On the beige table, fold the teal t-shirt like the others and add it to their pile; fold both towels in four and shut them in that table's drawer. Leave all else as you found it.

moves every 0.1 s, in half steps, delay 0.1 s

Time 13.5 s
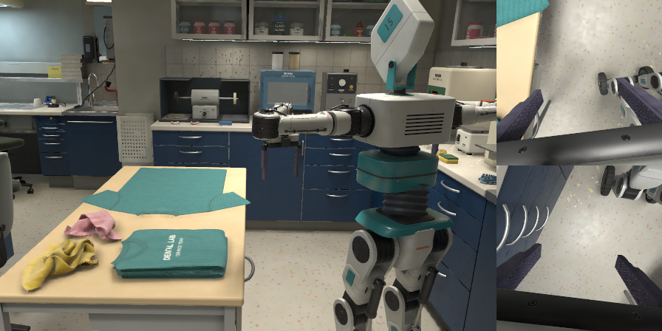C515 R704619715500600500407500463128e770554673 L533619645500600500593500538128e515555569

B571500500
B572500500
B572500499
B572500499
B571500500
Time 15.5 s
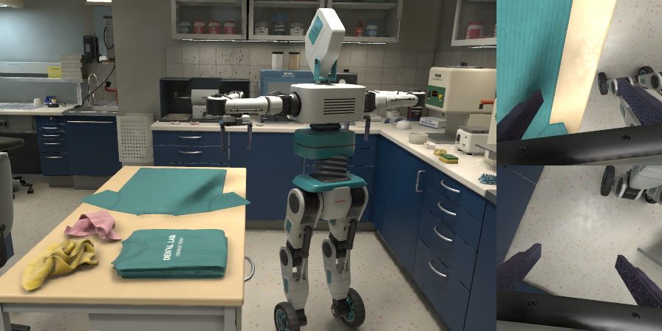C515 R659619829500600500407500463128e723554790 L487619761500600500593500537128e467555688

hold
B501500503
B500500510
B500500519
B500500527
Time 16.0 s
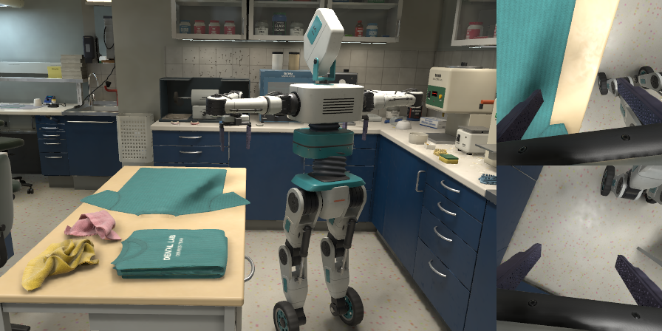C515 R656619832500600500408500461128e721554794 L486619760500600500592500539128e467555689

L498500499 B500500535
L499500497 B500500543
R497500501 B500500550
B500500556
B500500562
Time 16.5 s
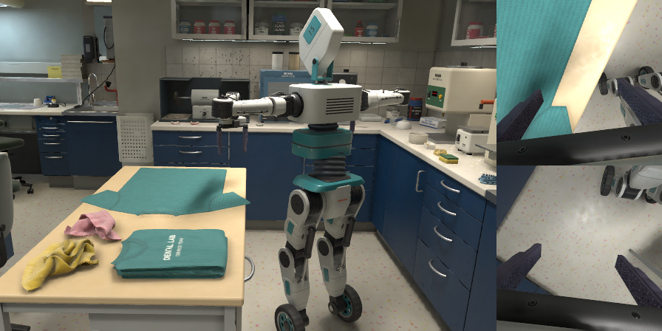C515 R639619840500600500415500447128e711554812 L482619742500600500585500553128e475554670

B500500567
B500500571
B500500575
L500500497 B500500578
B500500579
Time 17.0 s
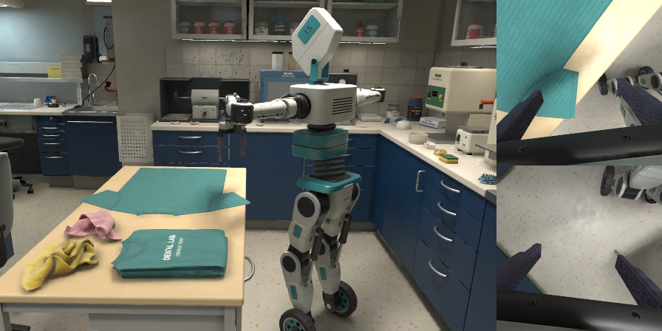C515 R608619847500600500432500426128e686554838 L484619710500600500567500574128e495554639

B500500580
B500499581
B500499580
B500500578
B500501576
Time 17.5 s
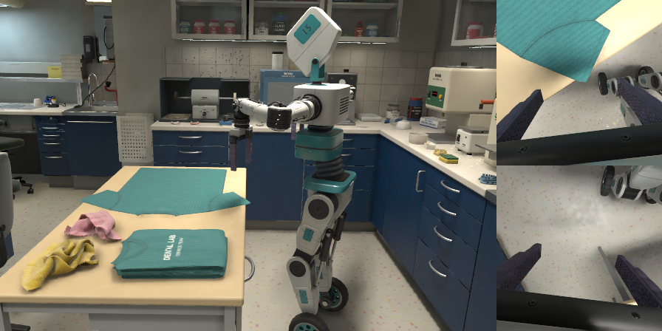C515 R573619845500600500458500409128e649554861 L496619676500600500541500591128e529554612

B500500572
B500500568
L501500502 B500500563
B500500557
B500500551
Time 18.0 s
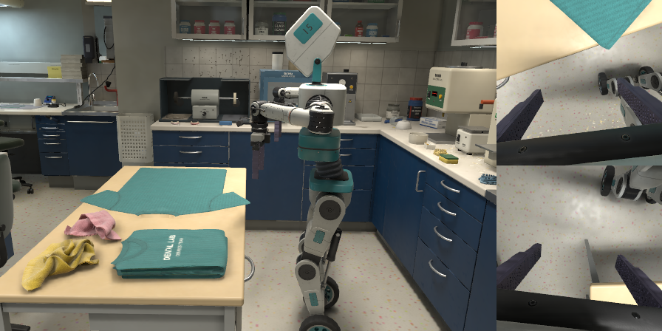C515 R544619834500600500483500401128e613554869 L514619652500600500516500599128e564554598

B500500544
L498500502 B500500537
B500500529
B500500521
R502500502 B500500513
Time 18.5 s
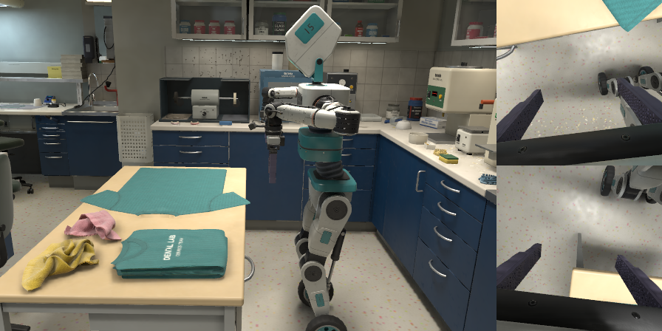C515 R529619825500600500498500400128e590554870 L527619640500600500501500600128e585554594

hold
hold
hold
hold
R496500498500502500492 L496500502500502500492
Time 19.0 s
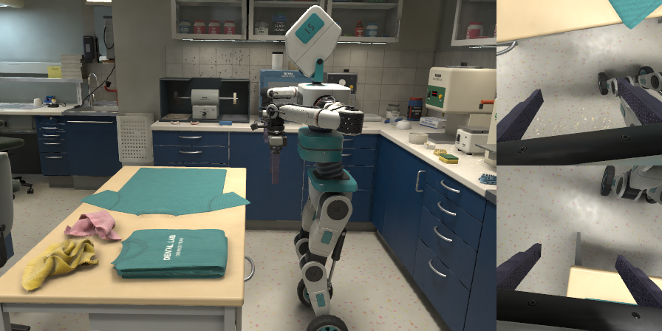C515 R528619824500600500500500400128e588554870 L528619639500600500500500600128e588554594

R472502492500514500500 L478502514500514500500
R446504484500526500484 L460504526500526500485
R434506480500532500500 L452506532500532500500
R436508480500534500486 L452508532500534500492
R442510482500532500500 L456510532500534500500
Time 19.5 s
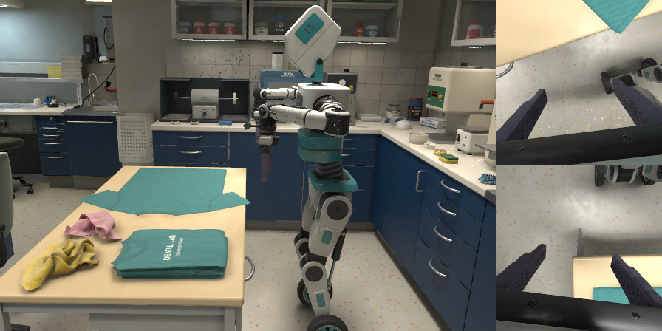C515 R515621820501600500476500403104e572557869 L518621646500600500523500597106e573556595

R442512482500532502492 L456512532500532500493
R444514482500532502500 L458514532500532502500
R446516484500532502492 L460516532500532502492
R448516484500532502500 L462516532500532500500
R448518484500532500491 L464518532502534500492
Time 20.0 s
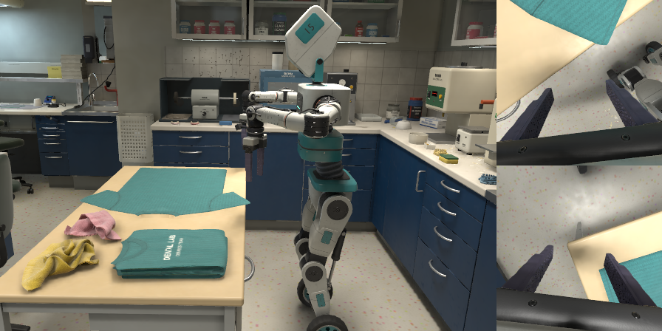C515 R501624816500600500450500413088e560560865 L508624654500600500549500587091e560558598

R450520484500532500500 L466520532502534502500
R454520484500532502492 L468520532500532502493
R456522486500532502500e466504480 L470522532500532500500e458506520
R456524486500532502492 L470522532500532500492e460502522
R458522486500532502500 L470522530500532502500
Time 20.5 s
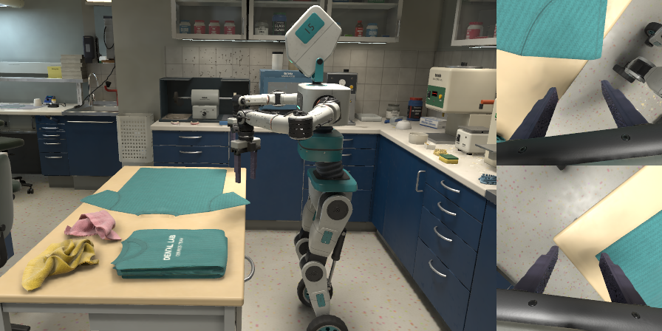C515 R488630812501600500426501433063e547563859 L499630663501600500574499567068e547561604

R460522488500532500492 L474524530500532502493
R462522488500534502500 L476524532500532500500
R464526488500532502500 L478524532500532500500
R466528488500530500500 L480526530500530502500
R468530488500528500500 L482530530500530502500
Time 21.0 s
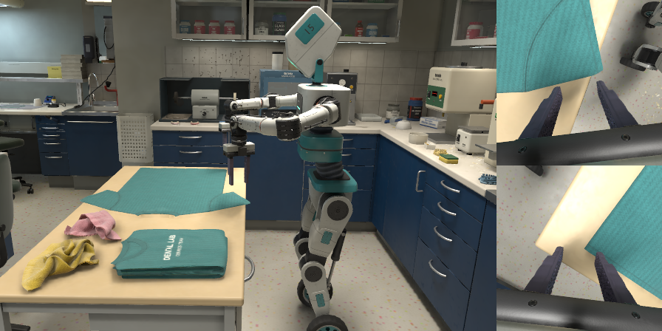C515 R477637809500600500409501459055e539567853 L492637672500600500591500541061e537563611

R470532488500528502500 L482534532502528500500
R472536490500528502500 L484536532502528500500
R474540492500528500500 L486540532500528500500
R476542490500528500500 L488542530500528502500
R476544490500528502500 L490544530500528502500
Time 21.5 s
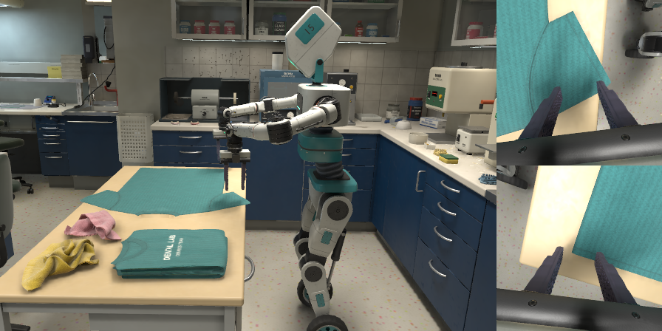C515 R470647806501600500401501485055e533572846 L488647680501600500599499515061e530568618

R480542492500526502500 L490542528500526500500
R488526496500516502500 L494526518500516500500
hold
hold
hold
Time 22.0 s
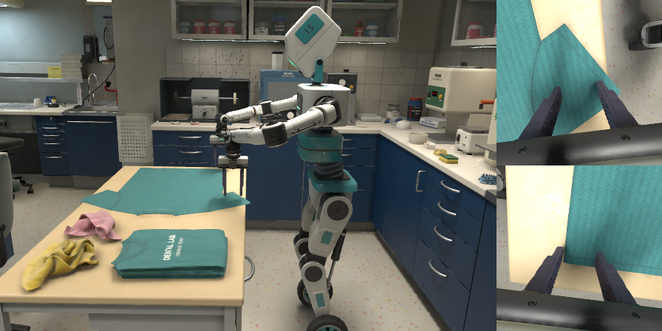C515 R466654804500600500400500501055e530576842 L486654685500600500600500499061e527572624

R500508502 L500510500
R502518502 L500520500
R504522502 L500522500
R504520500 L500520502502498500500
R504514500 L500512502
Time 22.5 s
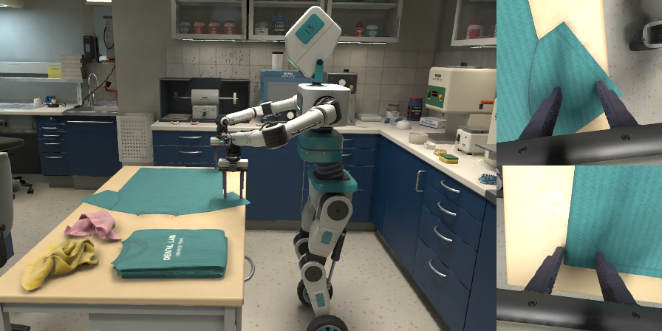C515 R467657805500600500400500500055e530577842 L486658685500600500600500500061e527574624

L500504500
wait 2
R500500500
R500504500 L500502500
R500506500 L500504500
R500506500
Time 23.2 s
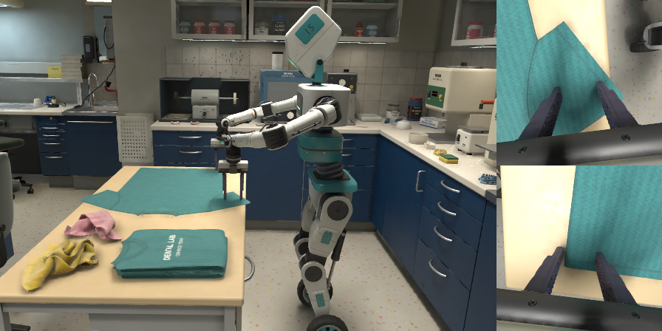C515 R467659805500600500400500500055e531577842 L486659685500600501600500500061e527574624

R498506500 L500502500
L500502500
R500502500 L500502500
R500504500 L500502500
R500506500 L500502500
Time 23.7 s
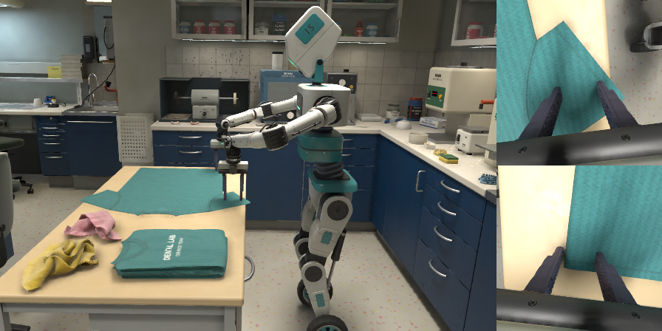C515 R467660805500600500400500500055e530578842 L486660685500600501600500500061e527575624

R500506500 L500504500
R502508500
hold
R502506500500500498495 L500502500500500500490
L500504500500500500490
R502508500 L500504500500500500490
